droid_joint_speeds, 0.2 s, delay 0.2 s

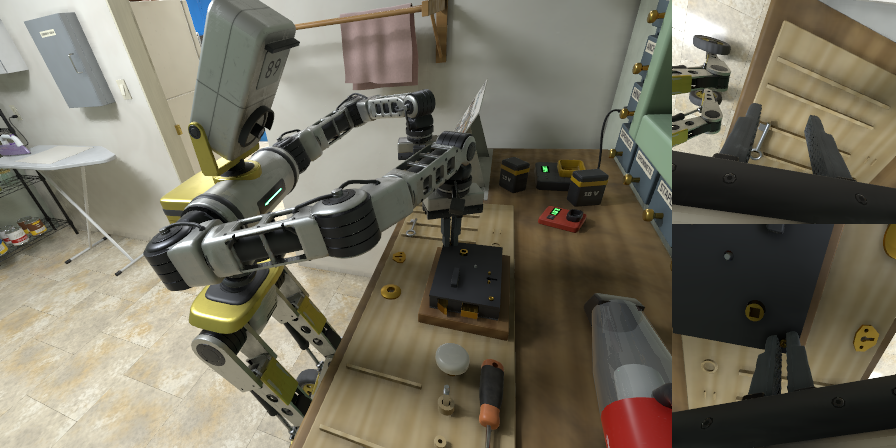R joints 101 -6 -93 60 -78 92 -45, 475 81 83, 0 0 -100, -94 -35 0, 7. L joints 110 70 -95 112 -78 100 -41, 384 314 111, 0 0 -100, 100 10 0, 45. Torso joints 379. Base. Camera 491 -573 539, -33 79 -52, 94 31 -14

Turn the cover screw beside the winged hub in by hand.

[0.06, -0.01, -0.10, 0.00, 0.10, -0.06, 2.17, 1.00, 0.00, 0.00, 0.00, 0.00, 0.00, 0.00, 0.00, 0.59, 0.000, 0.000, 0.000, 0.00]
